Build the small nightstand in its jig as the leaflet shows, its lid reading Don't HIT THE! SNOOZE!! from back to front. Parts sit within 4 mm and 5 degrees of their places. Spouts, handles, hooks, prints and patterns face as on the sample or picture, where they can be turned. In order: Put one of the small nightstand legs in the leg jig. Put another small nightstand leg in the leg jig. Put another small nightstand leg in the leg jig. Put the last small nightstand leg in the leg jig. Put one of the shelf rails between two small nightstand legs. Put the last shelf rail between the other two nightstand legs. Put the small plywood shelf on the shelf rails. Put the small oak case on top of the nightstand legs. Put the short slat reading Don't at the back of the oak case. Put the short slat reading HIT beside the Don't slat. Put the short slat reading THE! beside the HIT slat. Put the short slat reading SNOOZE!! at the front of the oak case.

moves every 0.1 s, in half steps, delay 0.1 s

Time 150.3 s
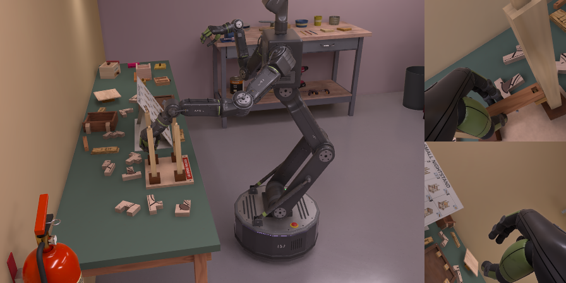C527 R489642867432573501438443446036t515521624i524572625m507573625r490540566l479539559e553689868 L430706650499599513598498521014t517469624i524441626m506440625r490457556l478458551e529661660

L506518490
hold
L508516490
Lt502466484m499516492
hold
L506516490
Lt502468486i497517493m499515493
L506510494t501472489i497515494m499513494
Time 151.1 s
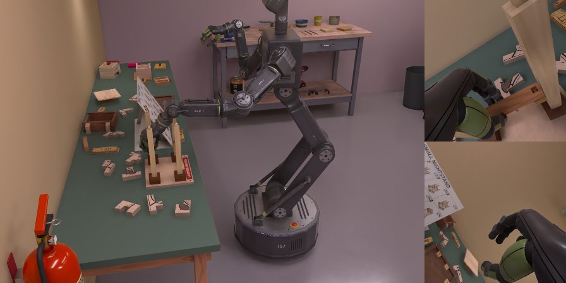C527 R489642867432573501438443446036t515521624i524572625m507573625r490540566l479539559e553689868 L430707650499599513598498521014t516469624i524441626m506440625r490457556l478458551e529661660

L506506498t500475491i497514495m499511495
L504500502t500478492i497512495
L504496504t500479493i498512496m500510496
L502496504t501480493i498511496m500509496
Lt501481494
